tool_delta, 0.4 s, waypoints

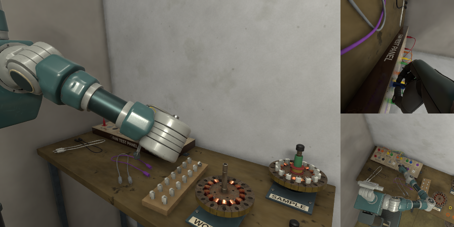R -114 390 955, 42 52 74, -84 -8 54, 0, tips 15 36 106, 18 57 108, 7 45 63, -10 43 56, -22 42 51. Base. Camera 439, -1 28 96, 100 3 0

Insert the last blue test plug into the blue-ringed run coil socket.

R503499501501501500500t507523483i506476481m500500501r500500500l500500501
